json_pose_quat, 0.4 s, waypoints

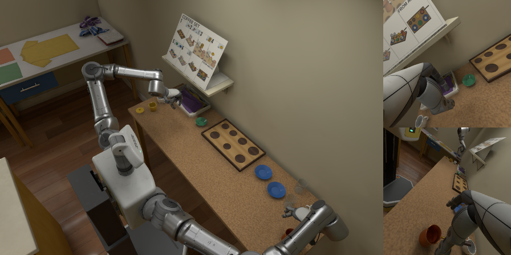R 530 -575 178, 0 0 -100, 18 98 0, 104, tips 9 -10 133, 26 112 135, 7 113 136, -11 43 71. L 552 342 215, 8 1 -100, -99 -9 -8, 13, tips 15 -30 134, 16 -72 136, 7 -47 80, -11 -44 72. Base. Camera -114 -701 1360, 40 54 -74, 79 -61 -1
{"right": {"position": [0.530, -0.575, 0.178], "rotation": [0.000, -0.088, -0.996, -0.002], "gripper": 0.104, "thumb": [0.009, -0.010, 0.133], "index": [0.026, 0.112, 0.135], "middle": [0.007, 0.113, 0.136], "ring": [-0.011, 0.043, 0.071]}, "left": {"position": [0.552, 0.342, 0.215], "rotation": [0.033, -0.736, 0.675, -0.025], "gripper": 0.013, "thumb": [0.015, -0.030, 0.134], "index": [0.016, -0.072, 0.136], "middle": [0.007, -0.047, 0.080], "ring": [-0.011, -0.044, 0.072]}, "base": [0.000, 0.000, 0.000]}

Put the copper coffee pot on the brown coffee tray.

{"right": {"position": [0.530, -0.572, 0.179], "rotation": [0.000, -0.088, -0.996, 0.000], "thumb": [0.008, -0.010, 0.133], "index": [0.025, 0.112, 0.135]}, "left": {"position": [0.552, 0.345, 0.214], "rotation": [0.031, -0.736, 0.675, -0.027], "thumb": [0.015, -0.029, 0.134], "index": [0.016, -0.071, 0.135], "ring": [-0.011, -0.043, 0.071]}, "base": [0.002, -0.012, 0.000]}
